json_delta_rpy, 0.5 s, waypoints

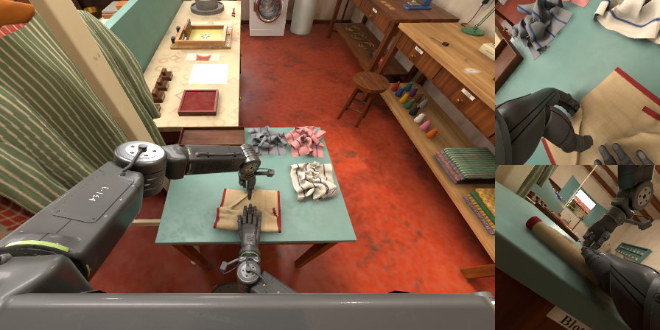R 351 4 769, 47 2 -88, 88 -6 47, 24, tips 41 88 62, 22 121 81, 3 129 86, -14 121 82, -34 104 70. L 471 -9 825, -54 4 -84, -84 6 54, 40, tips 13 -13 104, 20 -66 105, 5 -65 105, -8 -34 56, -18 -33 50. Base. Head 0 54. Camera 125 0 1498, 58 0 -81, 0 -100 0

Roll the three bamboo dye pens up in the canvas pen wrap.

{"right": {"position": {"x": 0.0, "y": -0.1, "z": -0.5}, "rotation": {"roll": -0.1, "pitch": 0.0, "yaw": 0.0}, "grip": 0.30, "thumb": {"thumb_x": 0.6, "thumb_y": -0.1, "thumb_z": -0.4}, "index": {"index_x": -0.1, "index_y": 0.0, "index_z": 0.0}, "middle": {"middle_x": 0.0, "middle_y": 0.0, "middle_z": 0.1}, "ring": {"ring_x": -0.4, "ring_y": -0.3, "ring_z": 0.3}, "little": {"little_x": 0.2, "little_y": 0.0, "little_z": -0.1}}, "left": {"position": {"x": -3.9, "y": -11.4, "z": 0.1}, "thumb": {"thumb_x": 0.2, "thumb_y": -0.1, "thumb_z": -0.1}, "index": {"index_x": -0.1, "index_y": 0.0, "index_z": 1.0}, "middle": {"middle_x": 0.0, "middle_y": 0.2, "middle_z": -0.3}, "ring": {"ring_x": 0.0, "ring_y": 0.0, "ring_z": 0.1}, "little": {"little_x": 0.4, "little_y": 0.5, "little_z": 0.3}}, "base": {"forward": -0.1, "left": 0.0, "turn_left": 0.0}, "head": {"pan": 0.1, "tilt": 0.0}}
